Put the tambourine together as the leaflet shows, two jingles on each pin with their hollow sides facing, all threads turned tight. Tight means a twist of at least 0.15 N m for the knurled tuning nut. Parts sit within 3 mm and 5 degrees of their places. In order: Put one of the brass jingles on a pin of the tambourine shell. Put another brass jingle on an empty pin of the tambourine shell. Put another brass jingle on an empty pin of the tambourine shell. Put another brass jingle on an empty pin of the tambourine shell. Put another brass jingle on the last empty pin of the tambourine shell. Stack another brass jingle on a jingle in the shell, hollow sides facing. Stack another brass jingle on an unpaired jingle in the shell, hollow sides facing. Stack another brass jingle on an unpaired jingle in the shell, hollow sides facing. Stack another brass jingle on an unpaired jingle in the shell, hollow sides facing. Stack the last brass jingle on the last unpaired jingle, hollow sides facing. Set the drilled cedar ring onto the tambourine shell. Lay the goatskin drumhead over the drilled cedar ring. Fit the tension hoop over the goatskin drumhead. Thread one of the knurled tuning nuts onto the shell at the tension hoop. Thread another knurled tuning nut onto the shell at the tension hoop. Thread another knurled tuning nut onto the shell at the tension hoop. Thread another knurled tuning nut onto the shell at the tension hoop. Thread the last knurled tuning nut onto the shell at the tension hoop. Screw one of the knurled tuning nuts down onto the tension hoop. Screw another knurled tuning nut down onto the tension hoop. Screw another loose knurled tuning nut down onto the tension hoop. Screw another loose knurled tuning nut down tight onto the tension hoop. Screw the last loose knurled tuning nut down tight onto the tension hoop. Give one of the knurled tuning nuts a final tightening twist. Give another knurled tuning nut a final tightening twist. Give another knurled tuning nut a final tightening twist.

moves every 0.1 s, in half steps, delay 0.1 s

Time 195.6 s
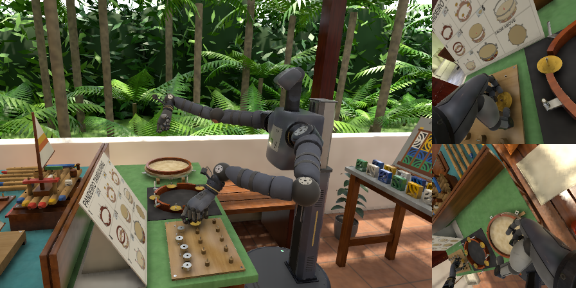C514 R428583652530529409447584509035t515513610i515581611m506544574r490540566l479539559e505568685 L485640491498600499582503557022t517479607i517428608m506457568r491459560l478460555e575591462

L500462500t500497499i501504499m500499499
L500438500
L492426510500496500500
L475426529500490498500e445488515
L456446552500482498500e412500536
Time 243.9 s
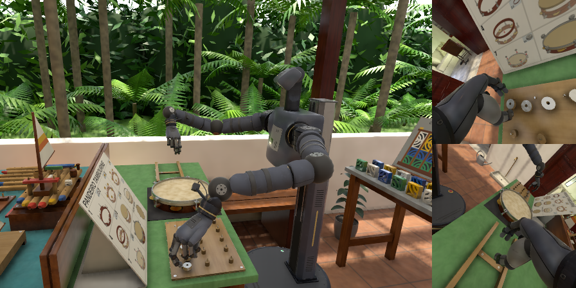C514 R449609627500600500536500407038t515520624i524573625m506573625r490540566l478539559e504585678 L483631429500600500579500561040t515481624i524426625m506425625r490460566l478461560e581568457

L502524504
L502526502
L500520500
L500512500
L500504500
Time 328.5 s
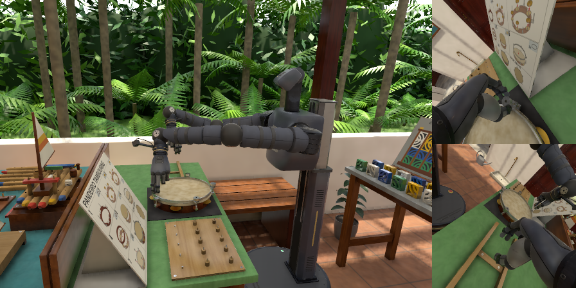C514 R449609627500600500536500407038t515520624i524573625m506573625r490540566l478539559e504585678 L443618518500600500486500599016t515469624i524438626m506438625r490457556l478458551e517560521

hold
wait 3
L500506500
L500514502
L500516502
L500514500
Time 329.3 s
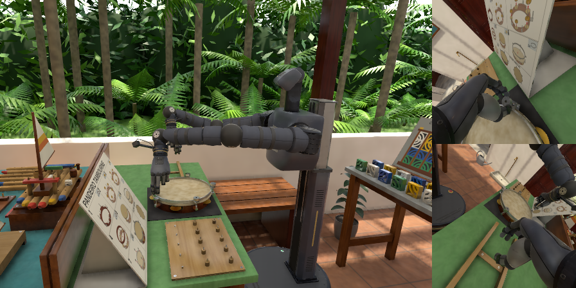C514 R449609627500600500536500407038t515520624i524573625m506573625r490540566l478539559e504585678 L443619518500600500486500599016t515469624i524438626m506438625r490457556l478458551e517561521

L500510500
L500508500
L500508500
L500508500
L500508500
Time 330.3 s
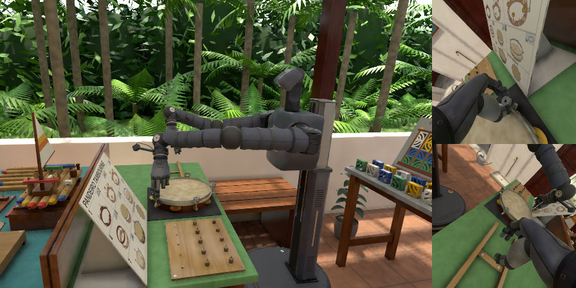C514 R449609627500600500536500407038t515520624i524573625m506573625r490540566l478539559e504585678 L443623518499600500486500599016t514469624i524438626m506438625r490457556l478458551e517563521

L500498500
L500496502
hold
L500498502
L500502500e498494506
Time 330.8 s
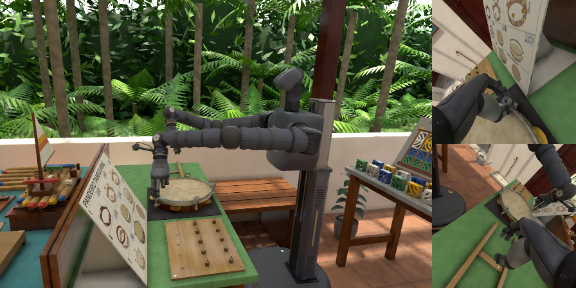C514 R449609627500600500536500407038t515520624i524573625m506573625r490540566l478539559e504585678 L443622518500600500486500599016t514469624i524438626m506438625r490457556l478458551e517563521

L500504500
L500504500
L500506500
L500508500
Lt502486496i498511496m500506498
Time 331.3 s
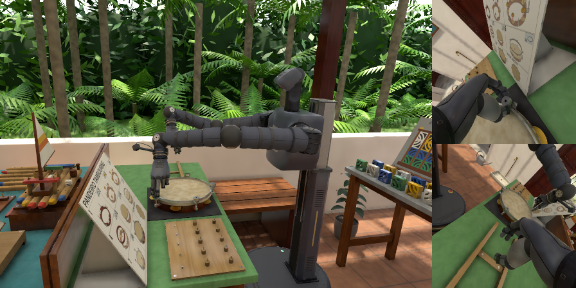C514 R449609627500600500536500407038t515520624i524573625m506573625r490540566l478539559e504585678 L443623518499600500486500599016t514469624i524438626m506438625r490457556l478458551e517562522

hold
hold
L500504500
L500502500
L500502498
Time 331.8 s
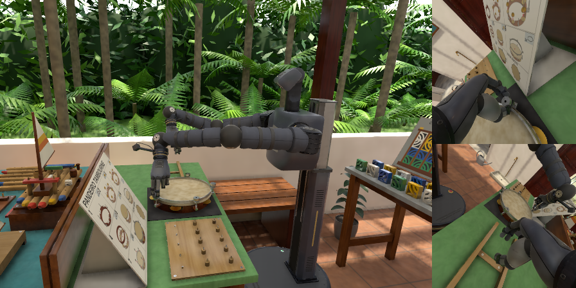C514 R449609627500600500536500407038t515520624i524573625m506573625r490540566l478539559e504585678 L443623518499600500486500599016t514469624i524438625m506438625r490457556l478458551e517562522

hold
L498502498
hold
L498504498
hold
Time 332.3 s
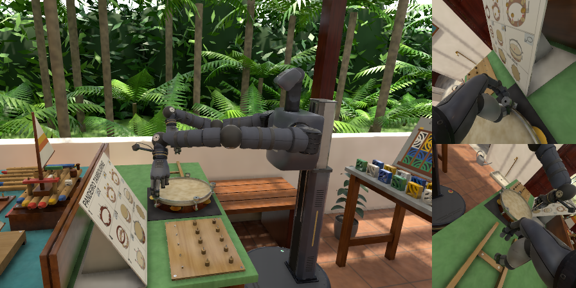C514 R449609627500600500536500407038t515520624i524573625m506573625r490540566l478539559e504585678 L443623518499600500486500599016t514469624i524438625m506438625r490457556l478458551e517562522

L500506498t503485495
hold
hold
L500502498
L500504498500502500500
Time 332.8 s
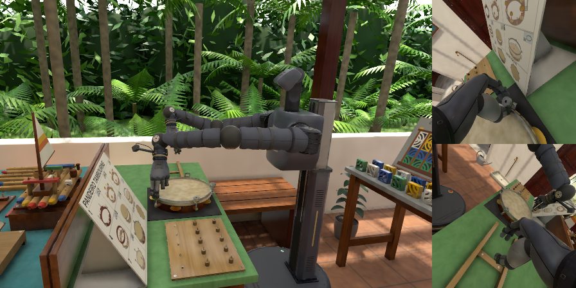C514 R449609627500600500536500407038t515520624i524573625m506573625r490540566l478539559e504585678 L443624518500600500486500599017t514470624i524439625m506439625r490457556l478458551e516563522

L500502500500512500500
L500502500500524500500
L500502498500544500500
L500502498500564500500
L500502498500582500500e534468415
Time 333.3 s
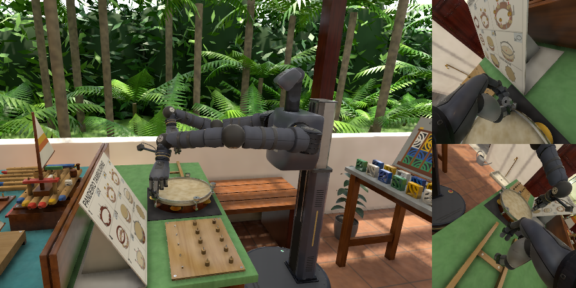C514 R449609627500600500536500407038t515520624i524573625m506573625r490540566l478539559e504585678 L443624518500600500512500599016t515470624i524439625m506439625r490457556l478458551e518560515

L498502500500594498500t502484495m500503499
L500502500502600498500e546482414
L500504500502604500500
L500504500502604500500e549500426
L500504500500600500500
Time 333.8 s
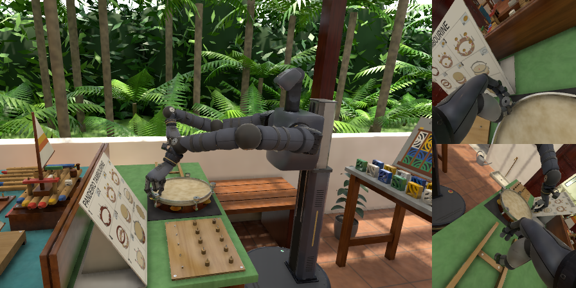C514 R449609627500600500536500407038t515520624i524573625m506573625r490540566l478539559e504585678 L443624518500600500585500553016t516470624i524438625m506439625r490457556l478458551e530554492

L500502502500590500500
L500502500502578500500
L500504500502572500500e515526479
L500504500502570502500
L500502502500568502500t500485496m500504499
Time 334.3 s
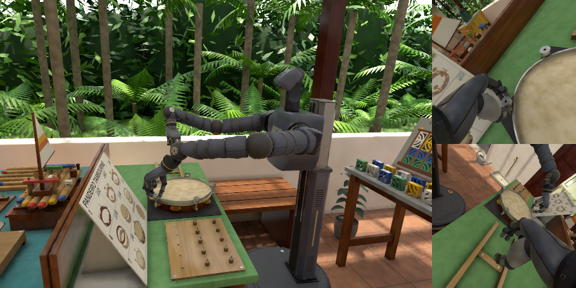C514 R449609627500600500536500407038t515520624i524573625m506573625r490540566l478539559e504585678 L443624518500600500598500478016t516470624i524438625m506439625r490457556l478458551e538559481

Re500500500 L500502502500570500500e492560506
L500502502500576498500e481574523
L500502500500582500500e466572544
L500504500500576500500
L502504500502564498500
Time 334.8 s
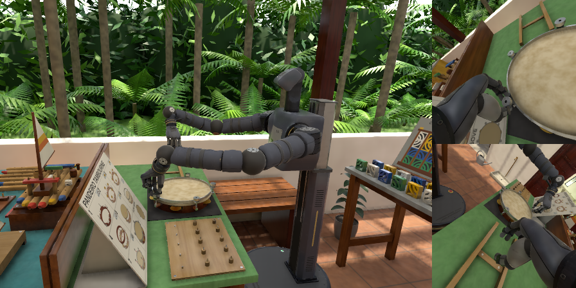C514 R449609627500600500536500407038t515520624i524573625m506573625r490540566l478539559e504585678 L443624518500600500561500420016t515470624i524438625m506439625r490457556l478458551e534574485

L502504502500542498500
hold
L502502500500504500500
hold
hold
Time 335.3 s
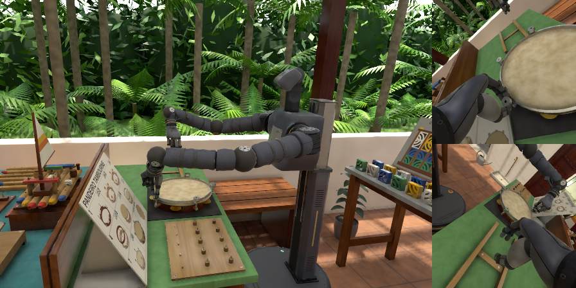C514 R449609627500600500536500407038t515520624i524573625m506573625r490540566l478539559e504585678 L443624518499600501539501408016t514470624i524439625m506439625r490457556l478458551e527576495

R509502482500488500500 L500504502498496498500t501486496i499508498
R518506459500472500500 L500504500498492498500t501493498i499504499m500502499
R529510429500456500500e482492451 L500502500500482500500t501500500i500499500m500499500
R538512410500444500500e479482439 L500502500500470500500t500502500i500498500m500498500
R543512400500438500500e475470427 L500500498500448498500t500502500i500497500m500497500
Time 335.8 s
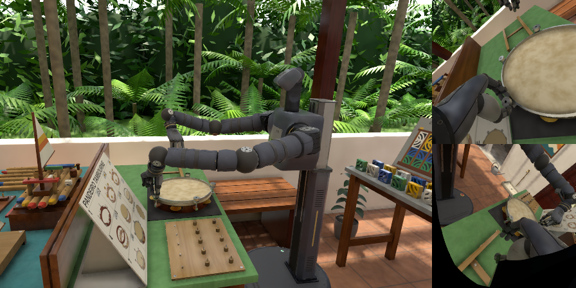C514 R454611616500600500558500419038t515520624i524573625m506573625r490540566l478539559e502585672 L443624518500600500548500412019t514472624i524438625m506438625r490457556l478458551e529576493

R543514402500438500500e478462423 L500500498500430500500t500503500i500496500m500496500
R540512414500444500500e483464425 L502496500500422502500t501506500i500493500m500493500r500502502l500501501
R536510424500450500500e490476421 L502496502500422500500t501504500m500494500r500502506l501502505
R529508433500456500500e496478424 L500498502500422500500i500496500m500496500r500500505l501503505e515484481
R525510443500460500500e499474434 L500498502500422500500r500500503l501501505
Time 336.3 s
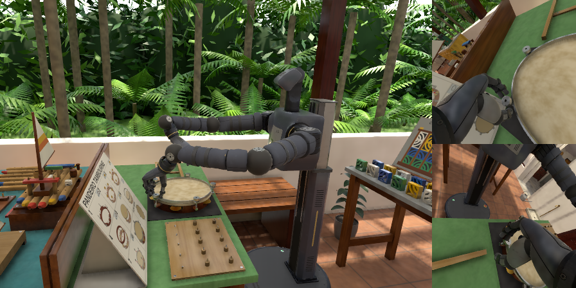C514 R465614592500600500592500460038t515520624i524573625m506573625r490540566l478539559e497577652 L443624518500600500591500460032t515477624i524430625m506430625r490459560l478460554e538572480

R520508451500464500500e503474440 L500500500502420500500r500500502l500500503
R518510463500474500500e502484452 L498498500500414500500r500500502l500500502
R511516476500488500500 L500500500500404500500r500500502l500500502
R504516490498496500500 L498498502500396500500r500500502
R500512498 L498500502500392500500r500500502
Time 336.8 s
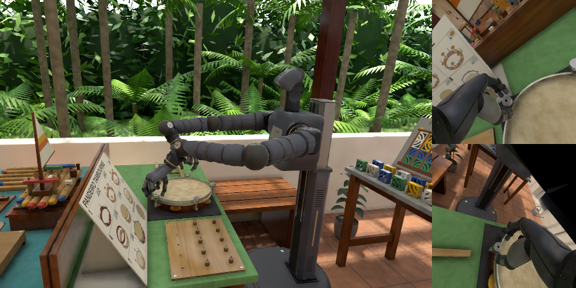C514 R469618581500600501598500483038t515520624i524573625m506573625r490540566l478539559e497572637 L443624518500600501592500539034t515478624i524429625m506429625r490459564l478460559e536569483

L500500502498392500500l501501501
L500500500498392500500r500501501
L502500502500400498500r500501501
L502500502500420498500
L502500502500448498500
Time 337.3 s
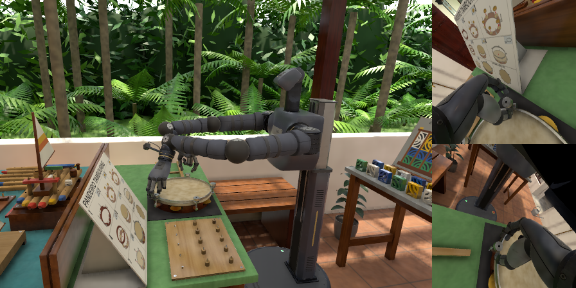C514 R469619581500600500599500483038t515520624i524573625m506573625r490540566l478539559e497573637 L443623518499600500521500598034t515478624i524429625m506429625r490460566l479461560e522571504

L504502502500476498500
R502500498
hold
hold
R502500498t500502500i500499500 L498498500t500493500i500507500m500507500
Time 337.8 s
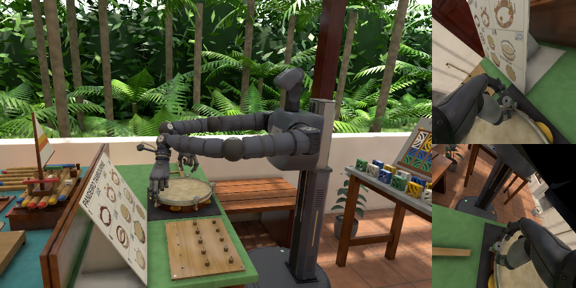C514 R469619581500600500599500483038t515520624i524573625m506573625r490540566l478539559e497573637 L443624518500600500504500600034t515478624i524429625m506429625r490460566l479461560e519572513

R506504496t500507499i500497499m500497499r500500498l501500499 L498498500500502500500t500489500i500512500m500511500
R506508496t500503500i500499500m500499500r500500499l501500500 L500498500500512500500t500497500i500503500m500502500e507494484
R502512498t500507499i500497500m500496500r500500498l500500499 L500500498500526500500t501495499i499502499m500501499r500500499l500499499
R500516500t500500501i500501500m500500501r500500501l500500501 L500500498500544500500t501489497i499503498m500503498r500500497l500500497
R500518500t500497500i500500501 L500502498500562500500t502484495i499507498m500507497e529492431
